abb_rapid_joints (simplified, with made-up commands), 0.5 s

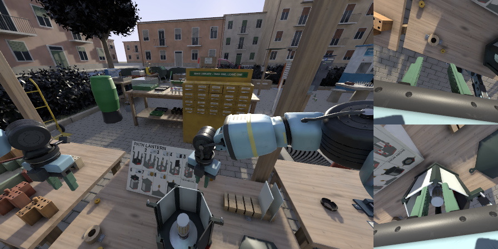R joints 124 13 -119 89 -71 67 98, 489 -45 994, 1 0 -100, -51 -86 0, 26. L joints 132 76 -114 109 96 -89 -150, 413 428 1050, 1 0 -100, -4 -100 0, 50. Torso joints 483. Base. Camera 149 4 1434, 88 3 -47, 4 -100 0
T_ROB_R: MoveAbsJ [123.6,12.8,-118.6,88.7,-70.9,66.9,98.4], v10, fine, tool0;
T_ROB_R: g_MoveTo 26.2;
T_ROB_L: MoveAbsJ [131.5,75.5,-114.2,109.2,96.2,-88.5,-150.0], v10, fine, tool0;
T_ROB_L: g_MoveTo 50.4;
Set_torso [482.7];
Set_base [0.0,0.0,0.0];

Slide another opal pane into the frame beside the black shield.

T_ROB_R: MoveAbsJ [124.8,29.8,-123.0,93.1,-73.8,67.5,77.8], v300, fine, tool0;
T_ROB_L: MoveAbsJ [131.7,75.6,-114.0,109.2,96.2,-88.7,-150.0], v10, fine, tool0;
Set_base [0.1,0.0,0.0];
